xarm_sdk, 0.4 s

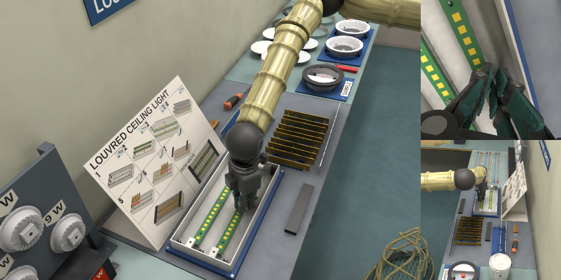R 692 157 36, 1 0 -100, -71 70 0, 8. Camera 515 742 812, 31 -69 -66, -94 -34 -8
arm.set_servo_cartesian([691.8, 157.4, 36.3, -179.8, 0.2, -134.8])
arm.set_gripper_position(61)

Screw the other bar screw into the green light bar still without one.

arm.set_servo_cartesian([690.8, 158.8, 35.1, -179.8, 0.3, -140.6])
arm.set_gripper_position(0)
